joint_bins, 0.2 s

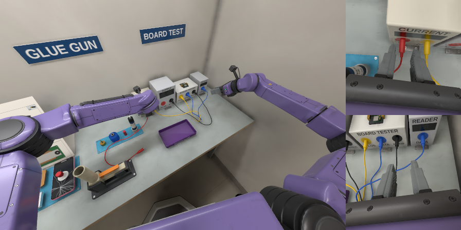R joints 116 79 64 97 93 46 -25, 624 -392 918, 69 32 -64, 42 -91 1, 30. L joints 102 18 76 92 36 93 63, 601 28 865, 58 12 -81, 21 -98 0, 30. Torso joints 618. Base. Head -13 48. Camera 127 -18 1332, 65 -15 -74, -23 -97 0

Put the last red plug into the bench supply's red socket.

128 128 128 128 128 128 128 80 130 142 131 149 130 115 116 82 128 128 128 128 128 128
